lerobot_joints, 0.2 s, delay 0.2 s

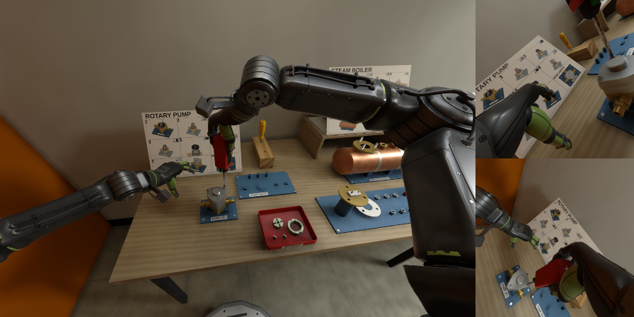R joints 109 31 -86 106 83 -71 49, 474 -16 285, 0 4 -100, 86 51 2, 36, tips 5 22 123, 22 70 125, 6 77 126, -13 65 122, -28 85 110. L joints 69 55 -82 110 43 -35 40, 541 140 89, 29 -18 -94, -79 51 -34, 92, tips 15 7 124, 23 -100 126, 6 -100 125, -10 -40 66, -21 -39 60. Torso joints 358. Base. Head -8 40. Camera 104 -10 556, 76 -11 -65, -14 -99 0
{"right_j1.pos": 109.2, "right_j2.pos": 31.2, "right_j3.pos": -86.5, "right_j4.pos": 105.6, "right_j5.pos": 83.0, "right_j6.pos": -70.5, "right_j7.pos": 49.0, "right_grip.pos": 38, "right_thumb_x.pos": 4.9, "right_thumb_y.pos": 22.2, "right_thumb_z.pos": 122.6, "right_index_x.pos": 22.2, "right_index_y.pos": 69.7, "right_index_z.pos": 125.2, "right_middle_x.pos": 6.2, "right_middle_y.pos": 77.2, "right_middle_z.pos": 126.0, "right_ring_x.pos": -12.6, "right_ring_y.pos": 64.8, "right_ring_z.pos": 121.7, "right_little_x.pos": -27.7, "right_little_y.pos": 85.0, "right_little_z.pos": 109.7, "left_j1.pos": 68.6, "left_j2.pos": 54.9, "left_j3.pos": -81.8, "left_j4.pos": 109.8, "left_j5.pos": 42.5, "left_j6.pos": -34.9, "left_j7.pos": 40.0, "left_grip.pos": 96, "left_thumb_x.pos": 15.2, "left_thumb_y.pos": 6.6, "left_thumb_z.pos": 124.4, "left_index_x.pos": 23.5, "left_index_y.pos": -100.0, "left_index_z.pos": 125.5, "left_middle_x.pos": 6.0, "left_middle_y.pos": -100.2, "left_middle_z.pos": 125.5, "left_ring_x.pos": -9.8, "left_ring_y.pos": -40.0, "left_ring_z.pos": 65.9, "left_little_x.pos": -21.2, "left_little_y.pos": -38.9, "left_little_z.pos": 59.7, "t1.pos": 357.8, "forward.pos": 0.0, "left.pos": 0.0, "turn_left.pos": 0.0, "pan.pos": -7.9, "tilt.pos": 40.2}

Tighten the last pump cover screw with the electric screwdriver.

{"right_j1.pos": 107.9, "right_j2.pos": 31.9, "right_j3.pos": -85.6, "right_j4.pos": 104.2, "right_j5.pos": 85.9, "right_j6.pos": -69.5, "right_j7.pos": 41.8, "right_grip.pos": 22, "right_thumb_x.pos": 28.6, "right_thumb_y.pos": 61.3, "right_thumb_z.pos": 107.6, "right_index_x.pos": 20.1, "right_index_y.pos": 51.0, "right_index_z.pos": 119.4, "right_middle_x.pos": 4.1, "right_middle_y.pos": 56.2, "right_middle_z.pos": 120.0, "right_ring_x.pos": -12.6, "right_ring_y.pos": 64.6, "right_ring_z.pos": 121.6, "right_little_x.pos": -27.7, "right_little_y.pos": 85.0, "right_little_z.pos": 109.7, "left_j1.pos": 68.7, "left_j2.pos": 54.9, "left_j3.pos": -81.8, "left_j4.pos": 109.8, "left_j5.pos": 42.6, "left_j6.pos": -34.9, "left_j7.pos": 40.0, "left_grip.pos": 95, "left_thumb_x.pos": 15.2, "left_thumb_y.pos": 6.6, "left_thumb_z.pos": 124.5, "left_index_x.pos": 23.4, "left_index_y.pos": -100.0, "left_index_z.pos": 125.6, "left_middle_x.pos": 6.0, "left_middle_y.pos": -100.4, "left_middle_z.pos": 125.5, "left_ring_x.pos": -9.9, "left_ring_y.pos": -40.0, "left_ring_z.pos": 65.7, "left_little_x.pos": -21.0, "left_little_y.pos": -38.8, "left_little_z.pos": 59.7, "t1.pos": 357.5, "forward.pos": 0.0, "left.pos": -0.1, "turn_left.pos": 0.0, "pan.pos": -7.9, "tilt.pos": 40.2}
